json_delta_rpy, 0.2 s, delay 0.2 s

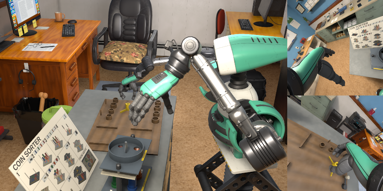R 438 -479 126, -1 2 -100, 92 -38 -1, 38, tips 15 20 125, 24 73 125, 6 73 125, -10 41 66, -22 39 59. L 425 331 481, 0 -1 -100, -96 -26 0, 96, tips 15 12 123, 21 -106 124, 4 -106 125, -13 -107 122, -28 -104 102. Base. Camera 548 1185 977, -10 -89 -45, -99 11 1

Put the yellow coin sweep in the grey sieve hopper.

{"right": {"position": {"x": -0.7, "y": -17.9, "z": -20.7}}}
